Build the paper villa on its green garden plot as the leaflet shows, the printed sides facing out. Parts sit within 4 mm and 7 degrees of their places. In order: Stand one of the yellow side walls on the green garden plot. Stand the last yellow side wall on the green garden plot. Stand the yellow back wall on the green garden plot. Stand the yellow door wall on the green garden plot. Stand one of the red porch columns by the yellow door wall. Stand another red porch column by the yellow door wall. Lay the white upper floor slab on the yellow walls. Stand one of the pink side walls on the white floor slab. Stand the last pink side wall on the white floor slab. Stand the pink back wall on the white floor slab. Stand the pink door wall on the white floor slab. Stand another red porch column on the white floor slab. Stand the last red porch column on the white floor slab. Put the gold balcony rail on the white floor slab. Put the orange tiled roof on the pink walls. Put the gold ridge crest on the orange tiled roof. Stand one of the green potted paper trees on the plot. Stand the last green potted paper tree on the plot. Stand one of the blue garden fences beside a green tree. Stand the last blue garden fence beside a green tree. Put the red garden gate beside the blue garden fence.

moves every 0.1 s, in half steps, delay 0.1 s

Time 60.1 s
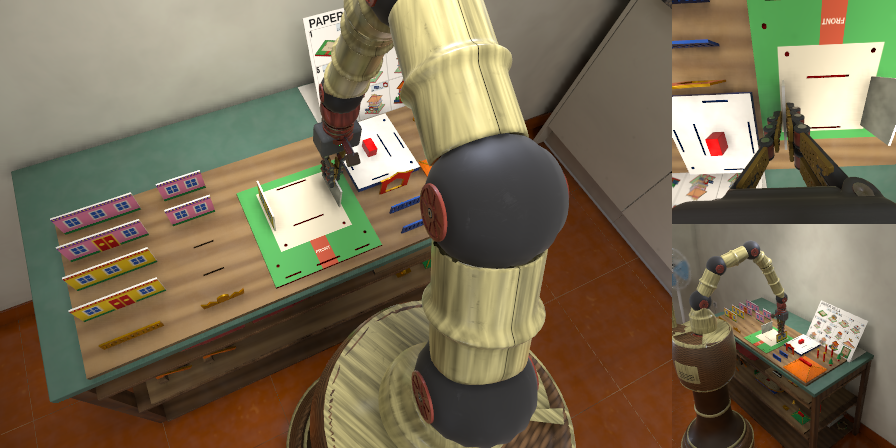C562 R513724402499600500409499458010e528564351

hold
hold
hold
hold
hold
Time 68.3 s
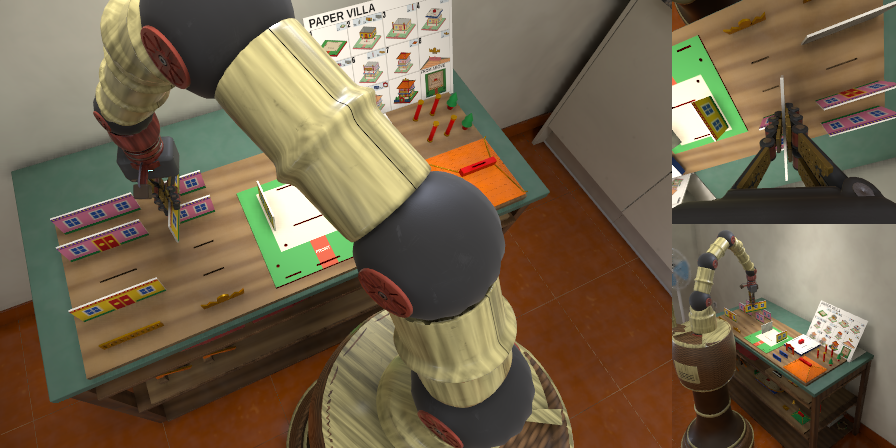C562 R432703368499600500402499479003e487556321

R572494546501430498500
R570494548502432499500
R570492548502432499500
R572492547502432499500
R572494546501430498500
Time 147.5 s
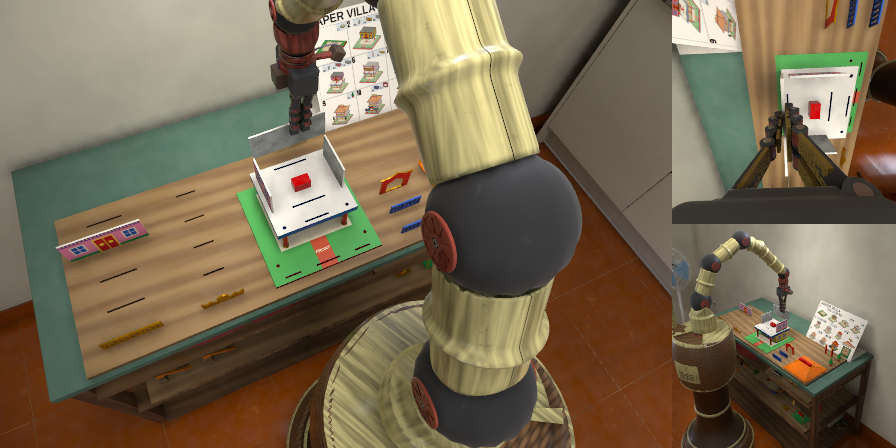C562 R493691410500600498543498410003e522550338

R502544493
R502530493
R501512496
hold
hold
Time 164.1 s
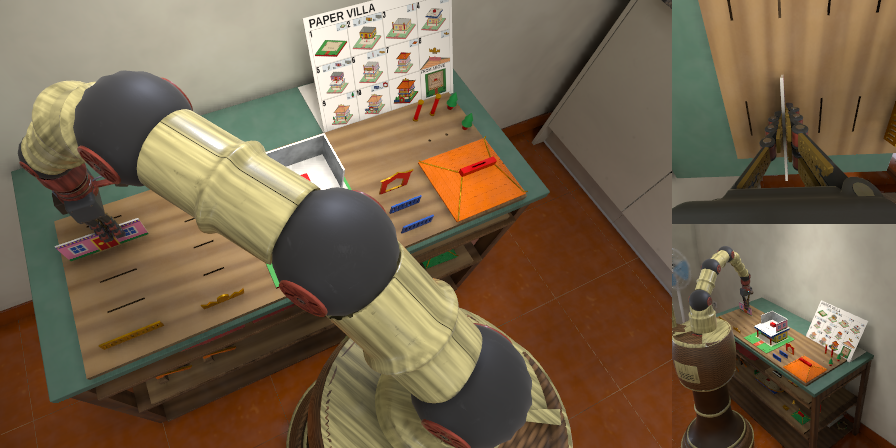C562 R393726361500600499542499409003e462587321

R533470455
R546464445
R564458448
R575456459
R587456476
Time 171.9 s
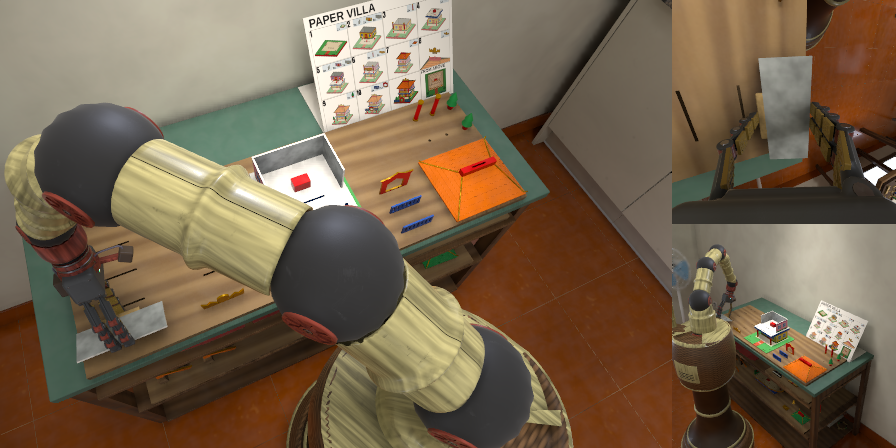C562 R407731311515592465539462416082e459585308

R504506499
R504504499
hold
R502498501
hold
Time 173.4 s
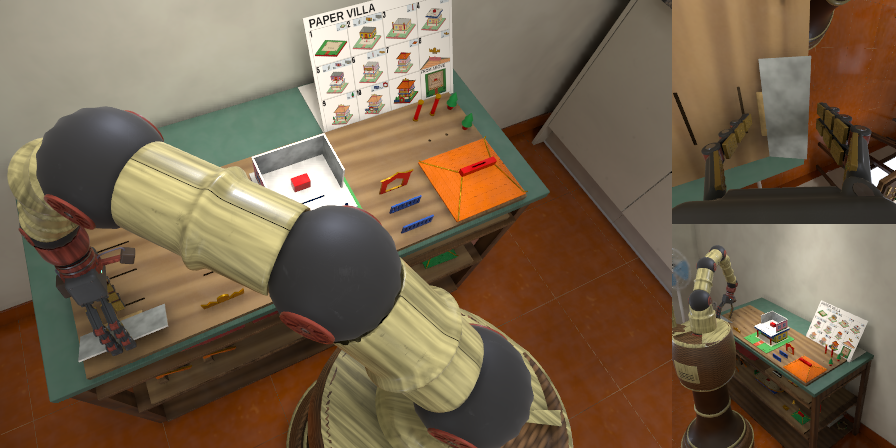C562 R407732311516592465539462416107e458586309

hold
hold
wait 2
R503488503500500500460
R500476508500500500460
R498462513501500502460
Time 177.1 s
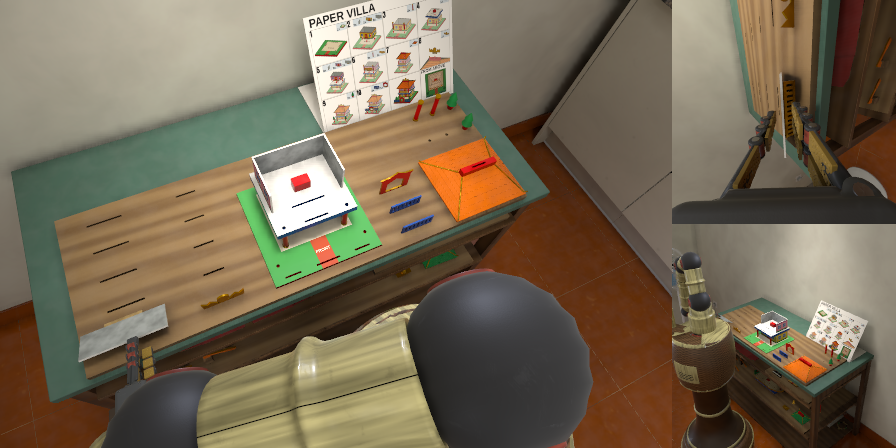C562 R420727298463552577522585453026e482593253

R494506521502500499500
R493510525
R492512523
R494510523501500502500
R494508521
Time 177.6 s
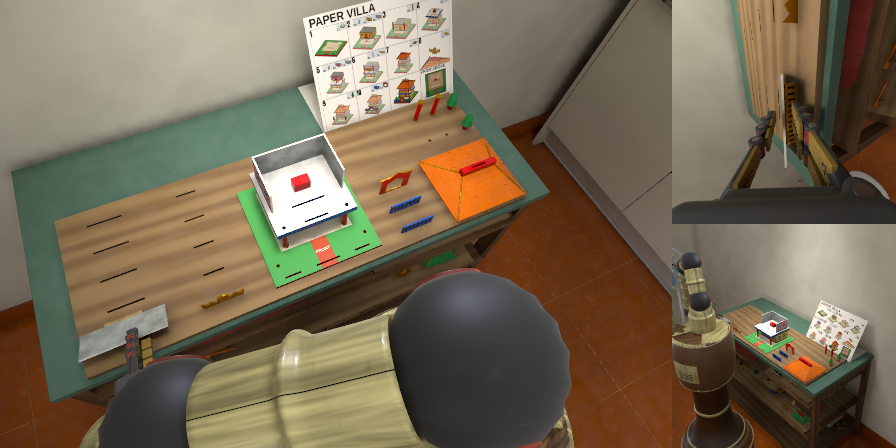C562 R418730303463552577522586453026e480596256

R496506516
R499502511500500500500
hold
R502498501
hold
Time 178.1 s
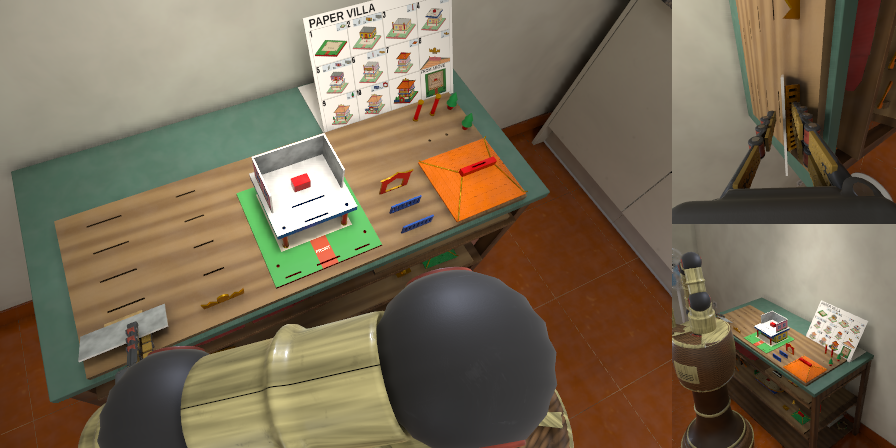C562 R417732306463551578522586454026e479598258

hold
hold
R502496501500500500474
hold
hold
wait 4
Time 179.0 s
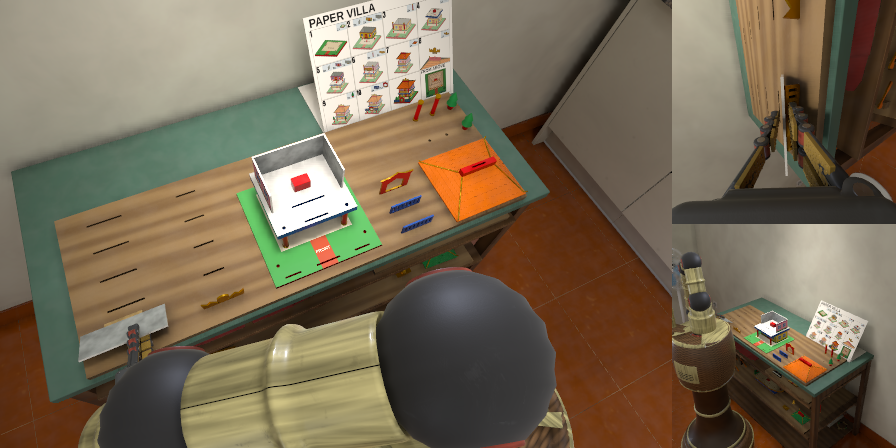C562 R417732306463551578522586454015e479598258

hold
hold
hold
hold
hold
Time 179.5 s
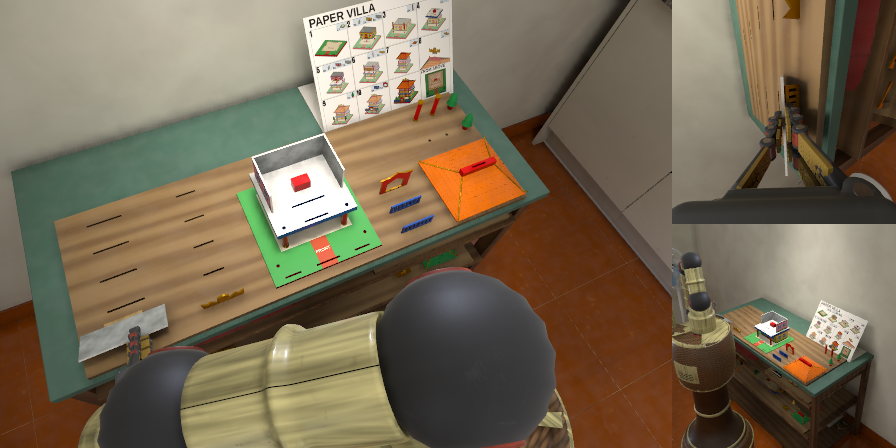C562 R417732306463551578522586454003e479598258

R502486501
R502474501
R501458504498500499500
R502448506493500496500
R500436508478502490500
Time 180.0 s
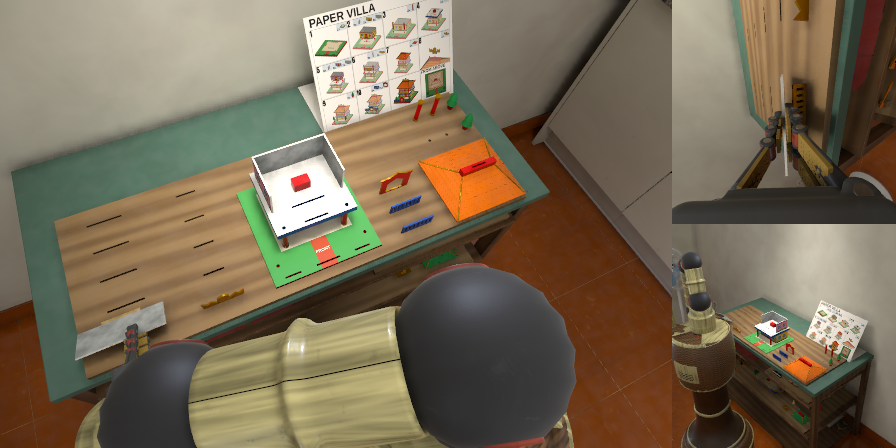C562 R417727306463552577523585453003e480594258

R500432508464502484500
R500428508454502478500
R502432508449500475500
R502436506448500474500
R502438506449500475500
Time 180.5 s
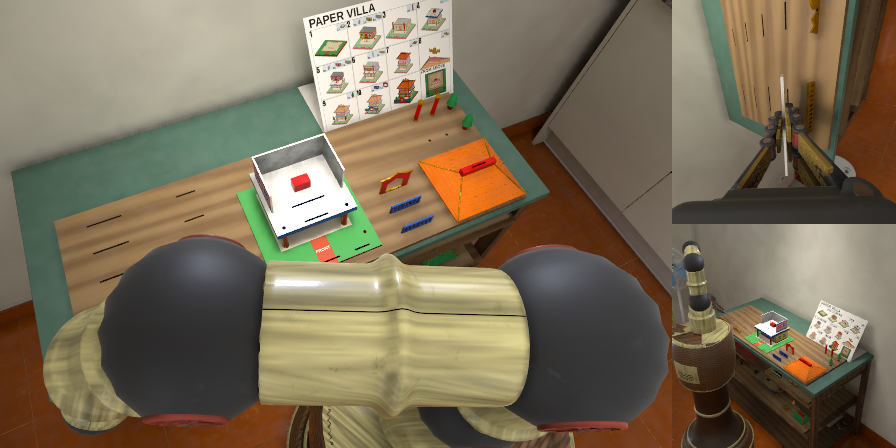C562 R417711308474580554534560428003e488568268

R507446510454500478500
R517454516456500479500
R527464519461500480500
R534468523461502480500
R541474525461500480500
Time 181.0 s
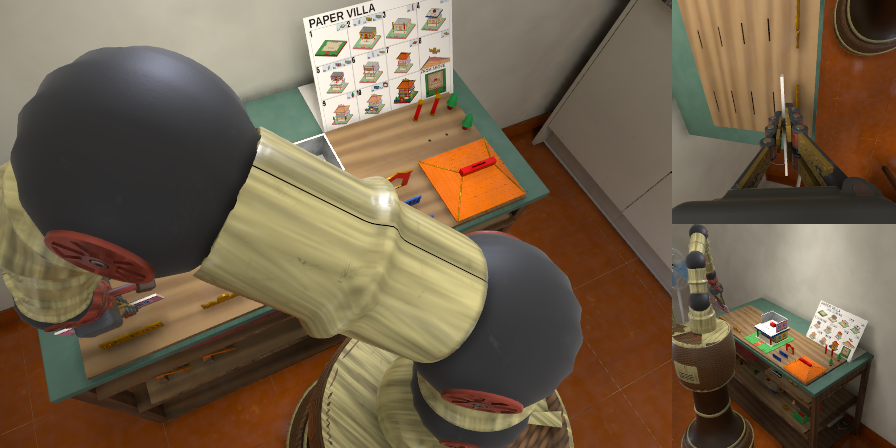C562 R419700310489596524542526413003e485546282

R554472534466500485500
R570470548476500490500
R586468558486500496500
R594468564
R597470567499500498500e548474530
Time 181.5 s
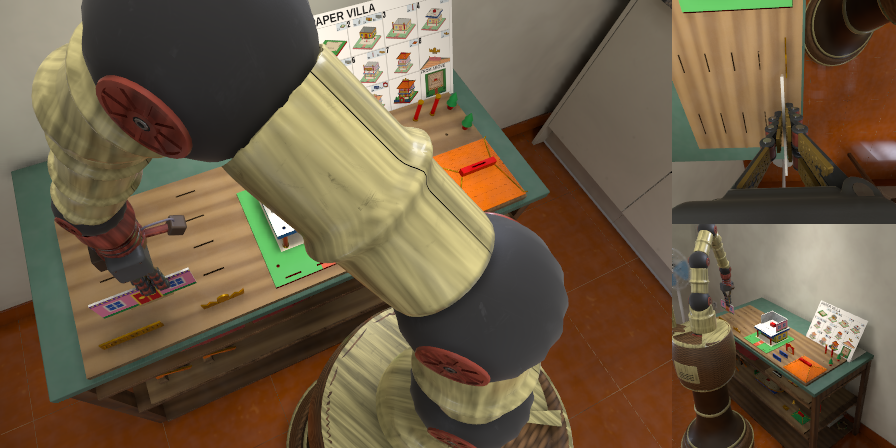C562 R433693321499600500543500410003e492539295

R595470568
R595472568
R595474568
R596472570
R598470569
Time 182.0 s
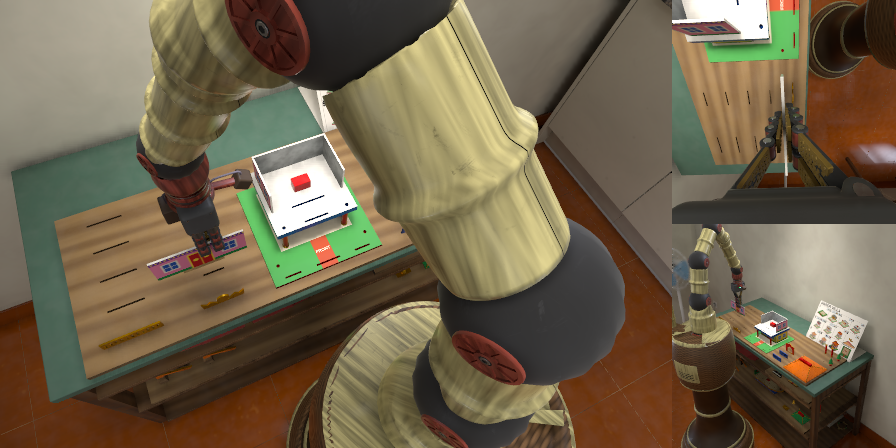C562 R459686339499600499543499410003e507532300

R598470569
R598470569
R596472570
R596472570
R594474572
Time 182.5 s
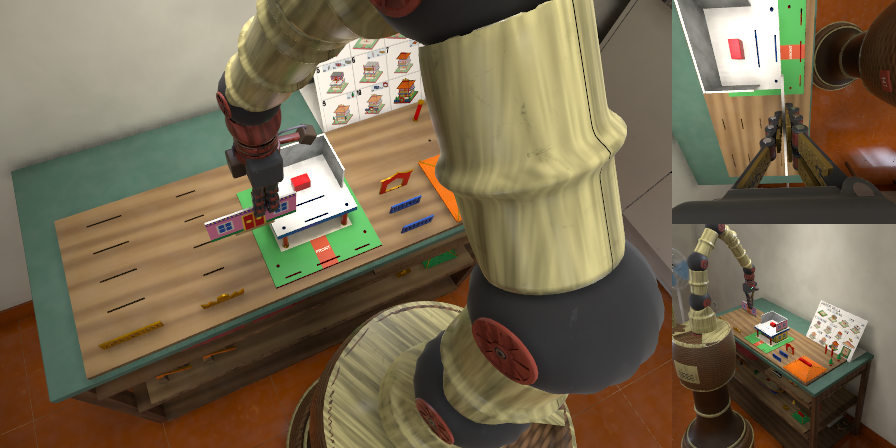C562 R483679356498600499543499410003e521528304

R593478575
R586488579501502498500
R574502582
R555522573
R535542556
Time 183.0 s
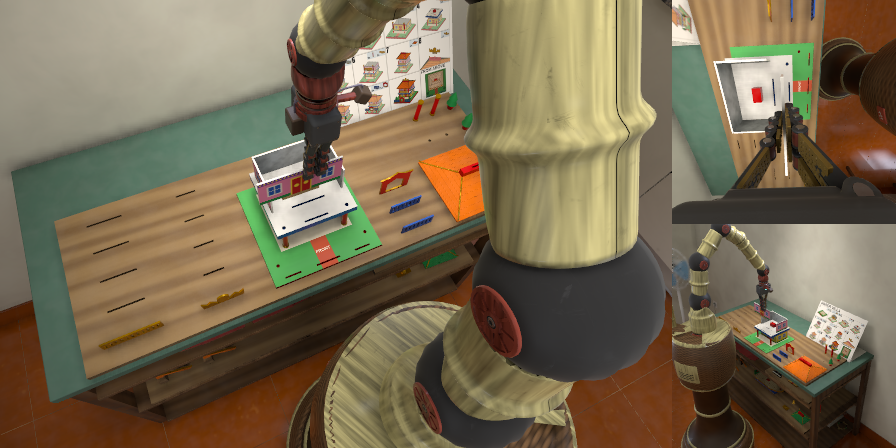C562 R503677376498600498542499409003e531528311

R516556533
R505562515
R499562502
R497558503
R496548501
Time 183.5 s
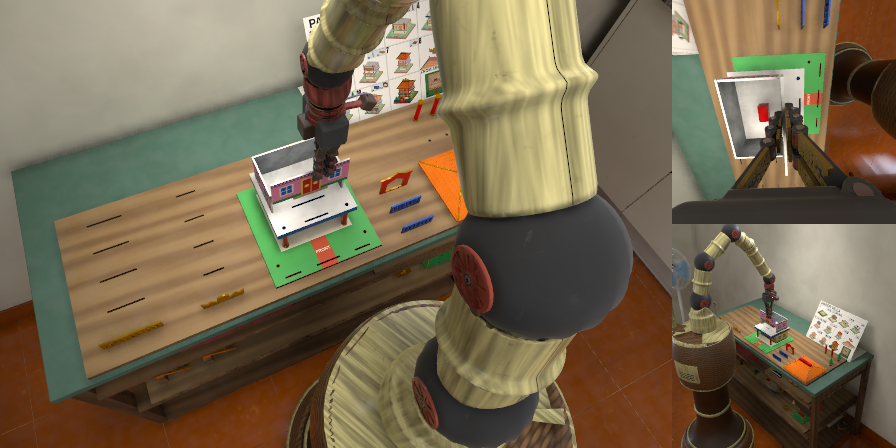C562 R506691382499600499542499409003e529536324

R498534501
R500518500
hold
hold
hold
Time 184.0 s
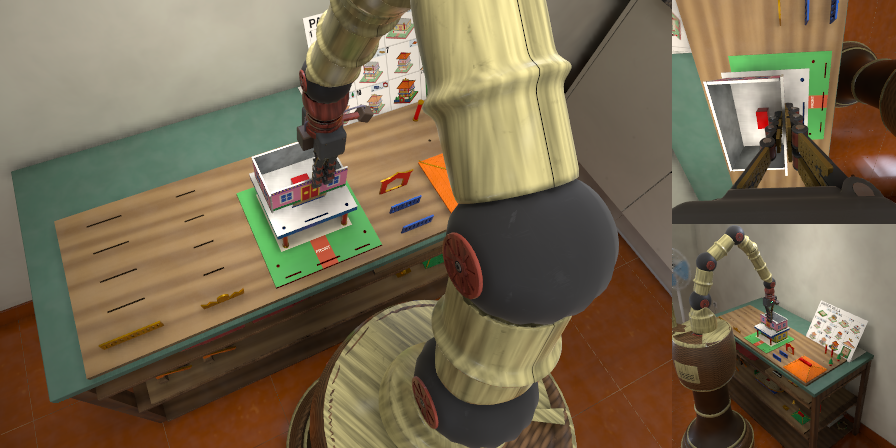C562 R506698383499600499542499409003e527541329

hold
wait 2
R499496496
R498496494
hold
R499498496
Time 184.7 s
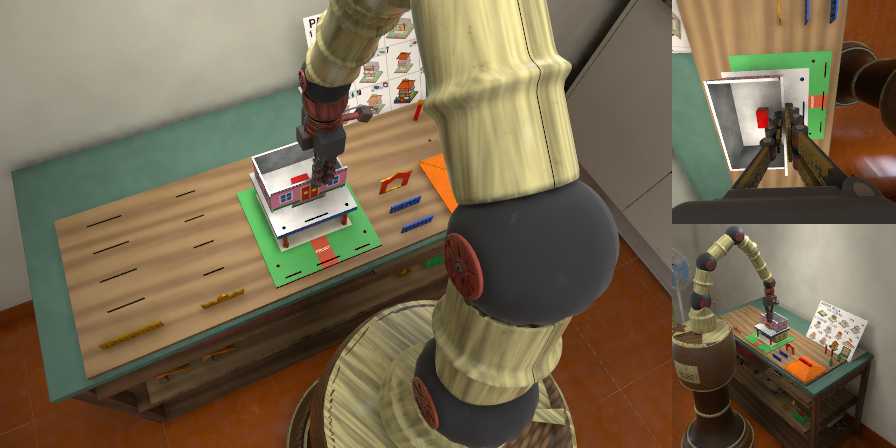C562 R506698383499600499542499409003e527541329

hold
hold
hold
R499498498
R498500499
R498502499
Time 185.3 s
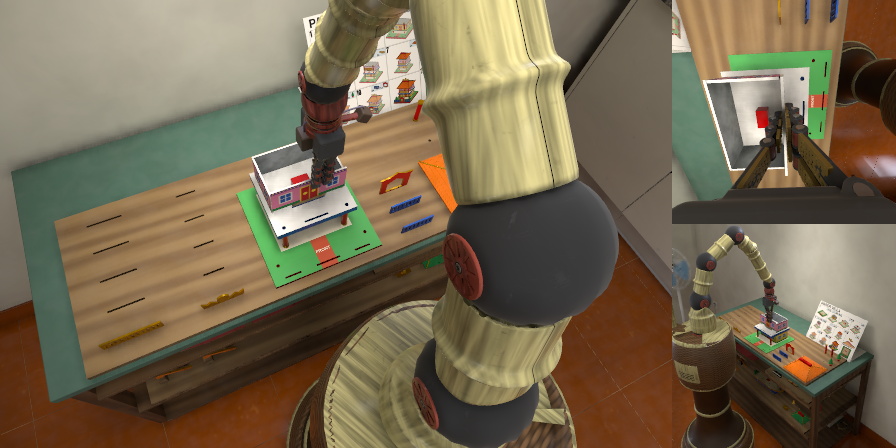C562 R505698383499600499542499409003e526541329

R499504498
R501504498
R501506498
R501506498
R501508496
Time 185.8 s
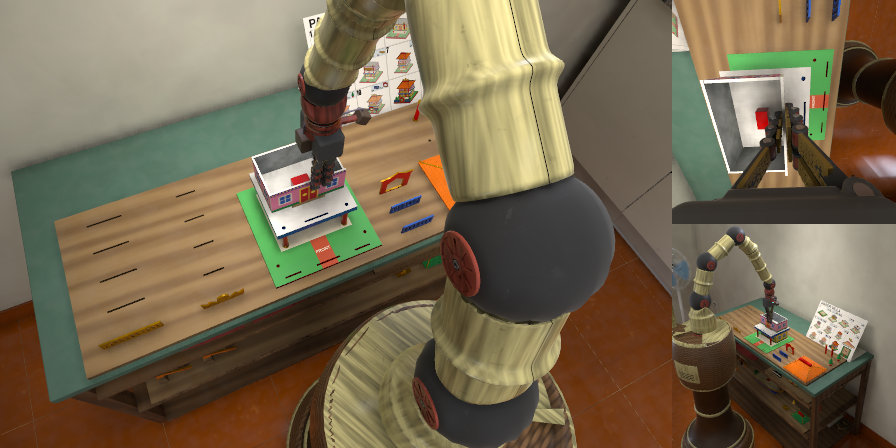C562 R505700383499600499542499409003e526542330

R499506496
R499504496
hold
R501498498
hold
hold
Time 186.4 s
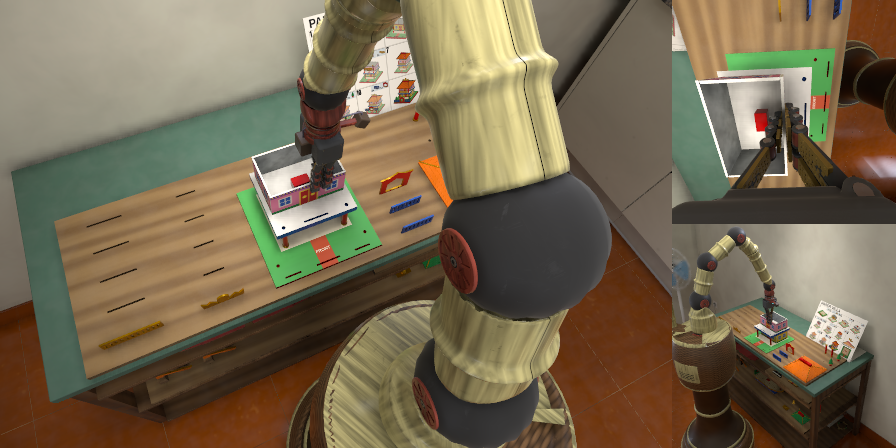C562 R505702383499600499542499409003e525543331

hold
R499498498500498500516
hold
hold
hold
hold
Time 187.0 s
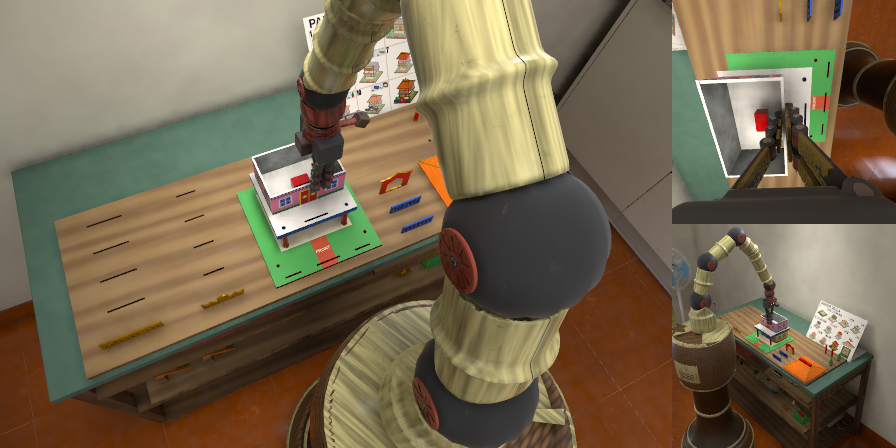C562 R505702383500600499543499410003e525543332

hold
hold
hold
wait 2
R501482496500500500514
R501468498
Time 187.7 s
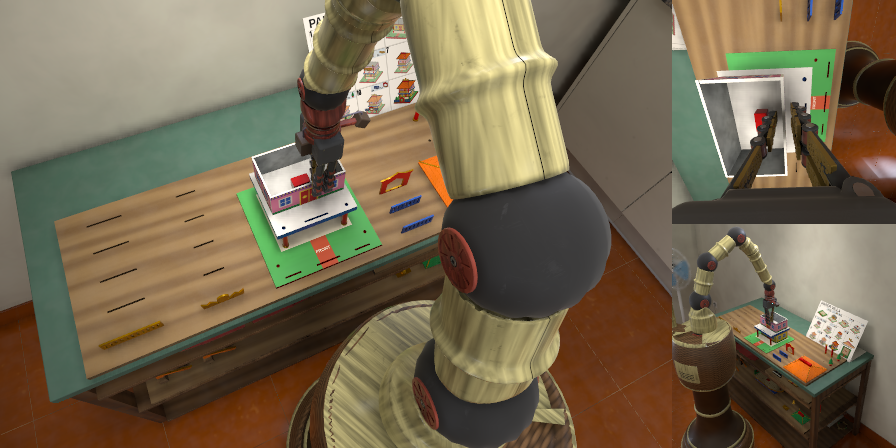C562 R505702383499600499543499410022e525544332

R505448503502502499500
R511442509
R527450529500508500500
R548472550498514501500
R568496576500528500500
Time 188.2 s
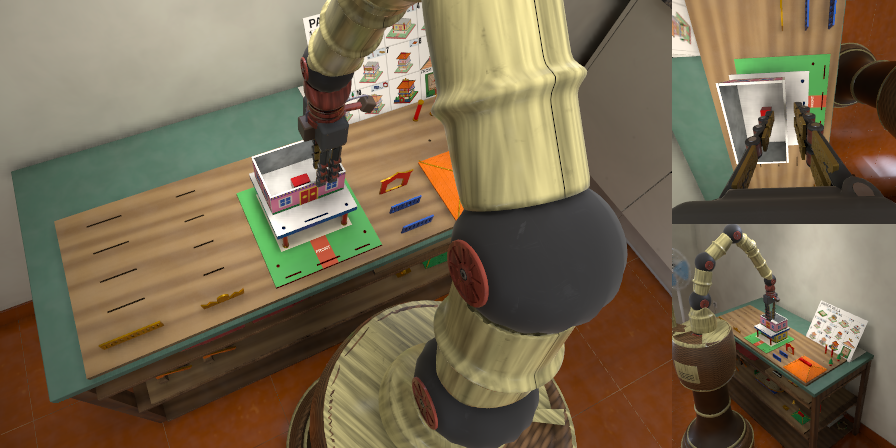C562 R507692385499600500541500409036e529538326

R583512590499542498500
R588518595499556498500
R589520597502564499500
R588520595502566499500
R590520592501568498500
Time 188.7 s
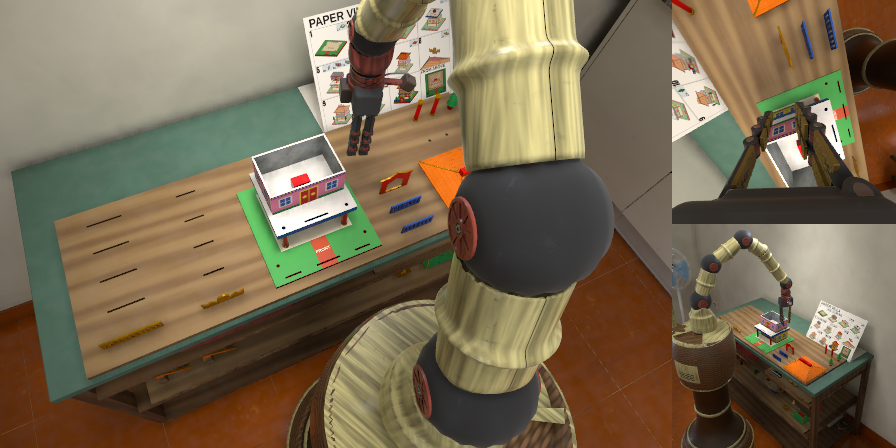C562 R525694405499600498510498400036e538546340

R588518595501568498500
R588520595503568497500
R587520595503566497500
R587520595504566499500
R587520595502566499500
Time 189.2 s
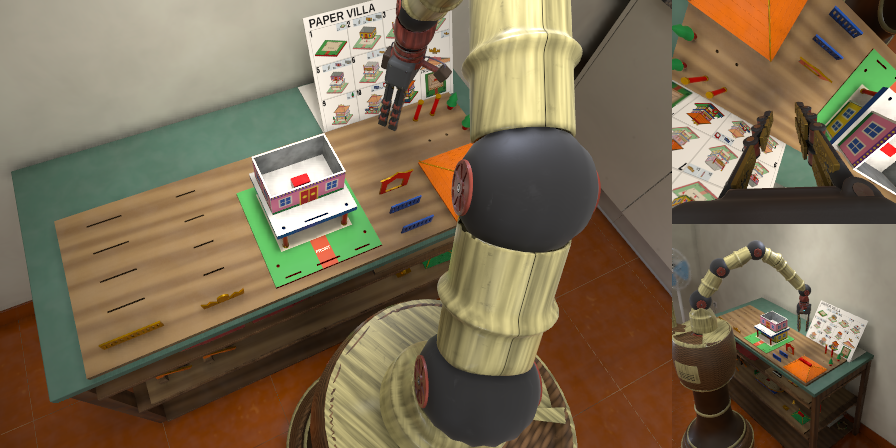C562 R549700432500600499448499415036e549560355

R587524595502566499500
R578530589503556497500
R566540583503544497500
R545550568504530499500
R526560553502518499500
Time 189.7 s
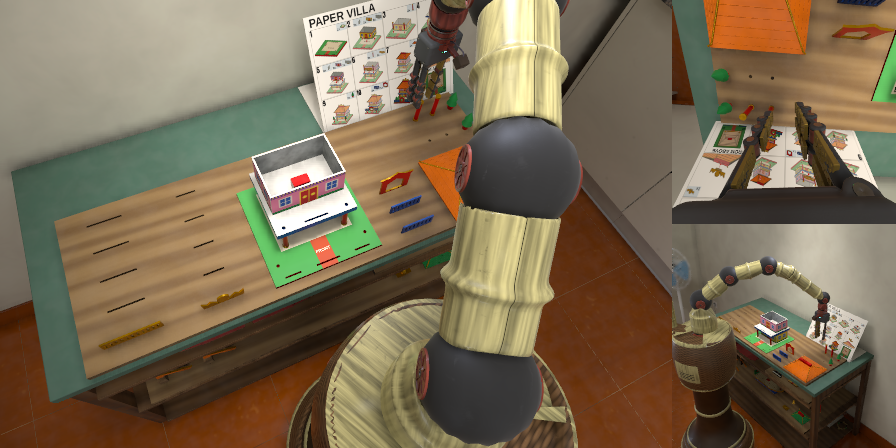C562 R569708456500600499413499450036e560581368

R511560530
R501554512
R497540503504500499500
R498528499
R499512496
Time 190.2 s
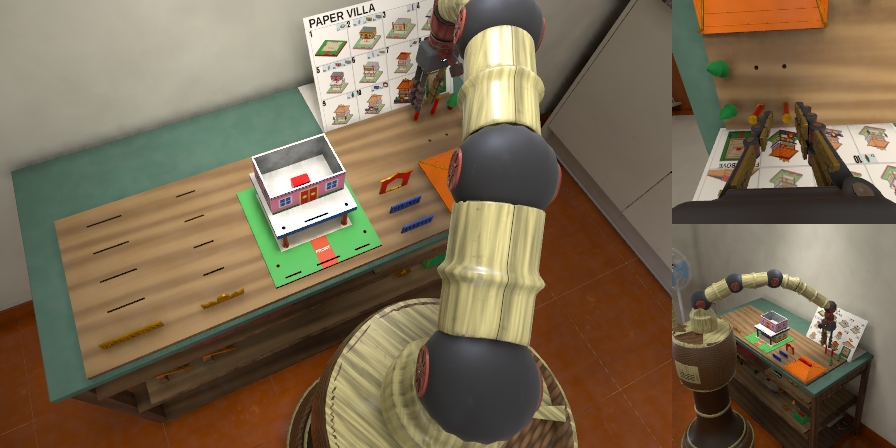C562 R573723464500600499409499458036e562598375

hold
R499496498
hold
hold
R498496499502500499476
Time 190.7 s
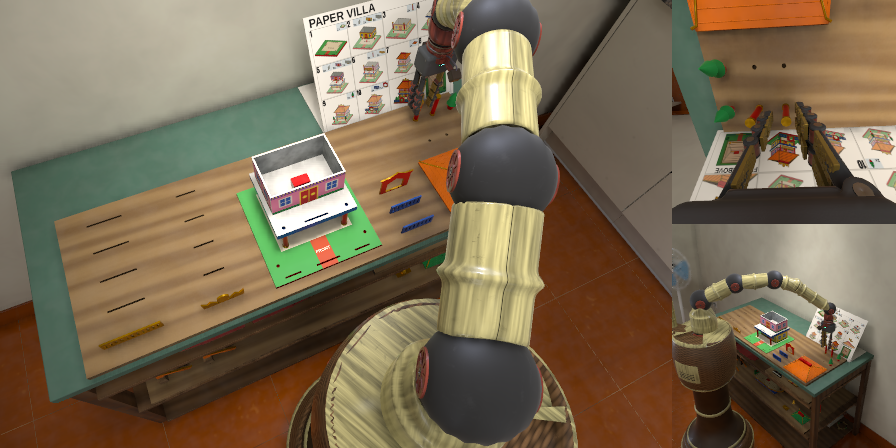C562 R573725464500600499409500458036e562599375

R496498499
R496498499500500500500
hold
hold
hold
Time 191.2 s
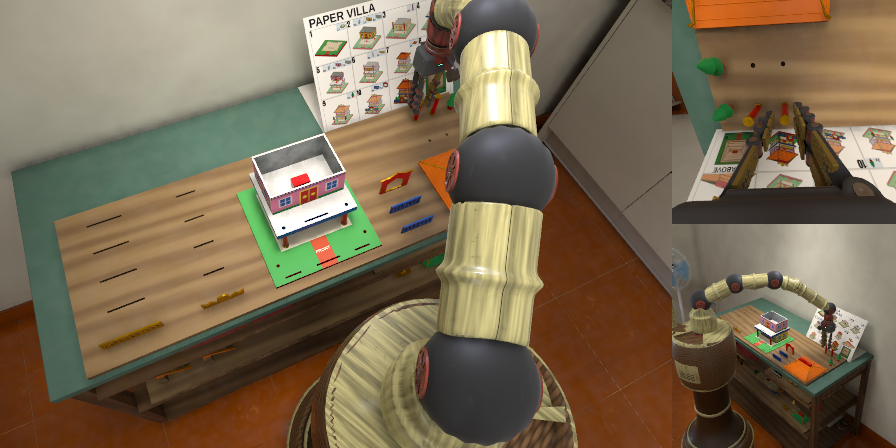C562 R572725465500600500409500458027e562600375

hold
hold
hold
R499484496
R500472494
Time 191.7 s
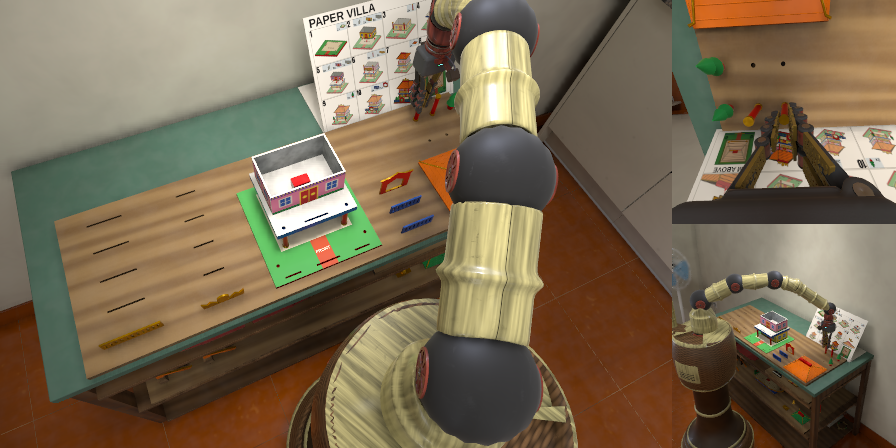C562 R572725465500600500409500458014e562600375

R504462484
R506462469
R503458445
R492452423
R475450407
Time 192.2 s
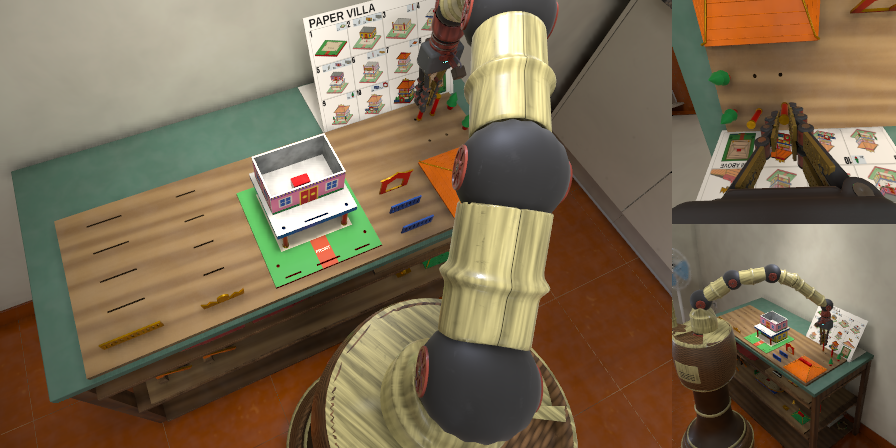C562 R573718459500600500409500458014e562589372

R456454400
R443462400
R436466404
R432470405
R431470406
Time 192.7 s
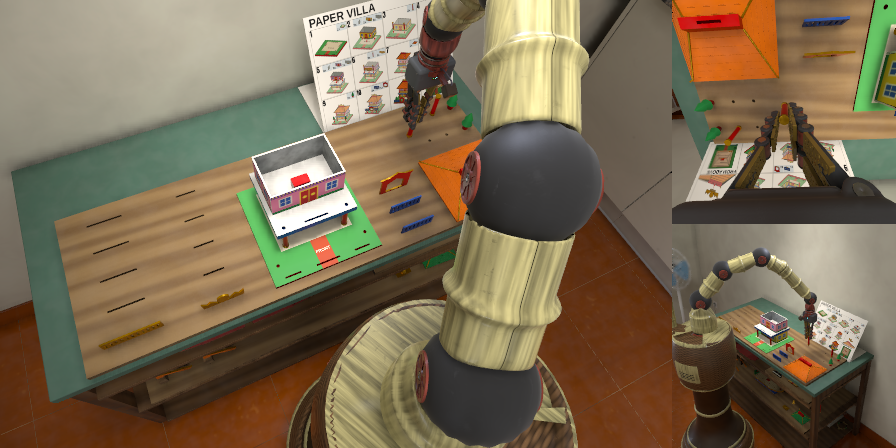C562 R560707434501600501409501458014e556566359

R431470406
R431468406
R432468403
R432468403
R430470404
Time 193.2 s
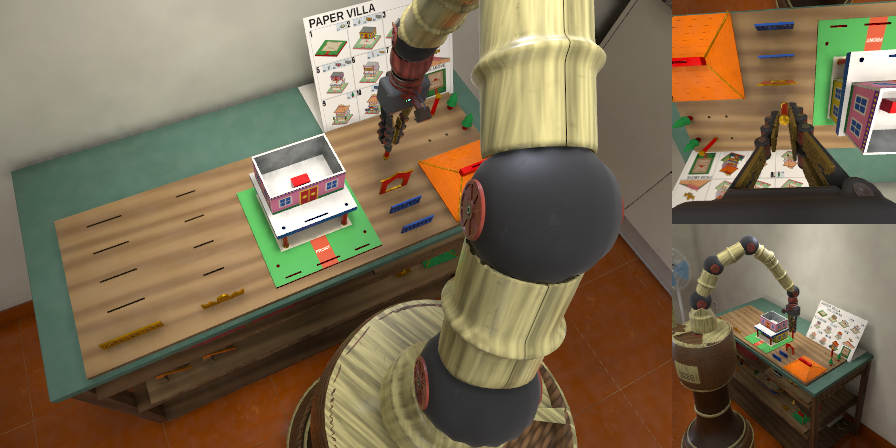C562 R543700410501600500409501458014e547551344

R431470406
R431470406
R433468407
R432470405
R431470406
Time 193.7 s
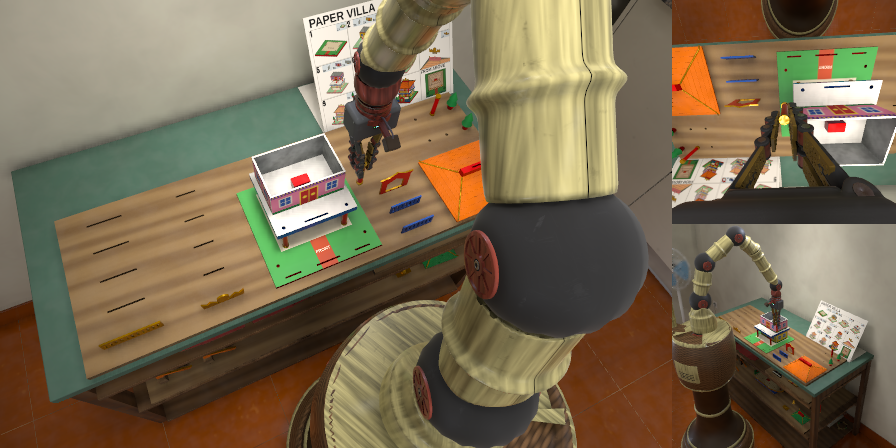C562 R528694389501600501409501458014e538539328

R431470406
R431468406
R431470406
R429472408
R429480421497500503500
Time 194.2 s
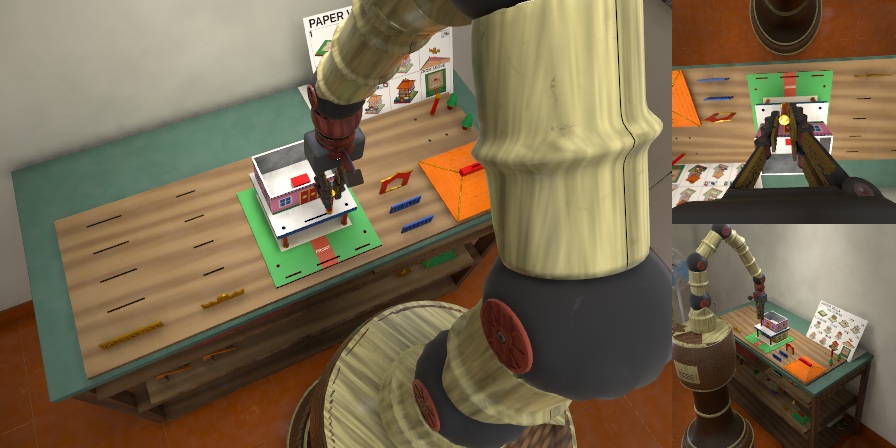C562 R509686364501600501409501458014e532531311

R432490439
R436506467
R439520493
R446534522
R456542542
